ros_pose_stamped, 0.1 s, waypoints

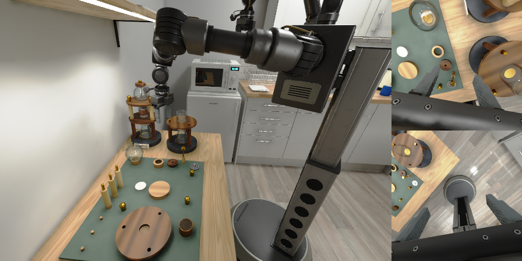R 385 -38 1327, 0 0 -100, 0 -100 0, 110. L 565 362 1005, 0 0 -100, 9 -100 0, 66. Base. Camera -37 895 1361, 53 -71 -47, -79 -61 3
right_pose: {position: {x: 0.3847, y: -0.0379, z: 1.3266}, orientation: {x: -1.000, y: 0.000, z: 0.000, w: 0.000}}
right_gripper: {position: 0.1100}
left_pose: {position: {x: 0.5649, y: 0.3620, z: 1.0050}, orientation: {x: 0.999, y: 0.046, z: -0.002, w: 0.001}}
left_gripper: {position: 0.0661}
base: {forward: 0.0000, left: 0.0000, turn_left: 0.000}

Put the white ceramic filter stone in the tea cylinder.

right_pose: {position: {x: 0.3848, y: -0.0378, z: 1.3266}, orientation: {x: -1.000, y: 0.000, z: 0.000, w: 0.000}}
left_pose: {position: {x: 0.5499, y: 0.4216, z: 0.9551}, orientation: {x: 0.999, y: 0.050, z: -0.001, w: 0.001}}
